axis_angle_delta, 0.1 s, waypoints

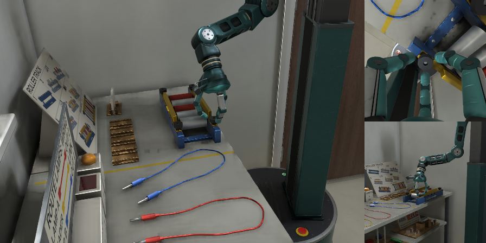R 268 244 81, 1 0 -100, 43 -90 0, 40, tips 0 -29 152, 24 14 152, -24 14 152. Base. Camera 277 1278 603, 8 -88 -46, -100 -7 -5

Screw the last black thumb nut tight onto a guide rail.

position: 0.1 0.0 0.0; rotation: -0.01 0.01 1.00 28.5; gripper: 4.2; thumb: 0.0 0.0 0.0; index: 0.2 0.1 0.0; middle: 0.0 0.0 0.0
